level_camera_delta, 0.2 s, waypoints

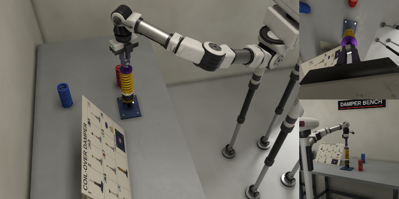R -105 860 1022, 0 100 0, 82 0 57, 14. Base. Camera 1937, 0 73 68, 100 0 0

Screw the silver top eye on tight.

R501500499500542500486 B500500500
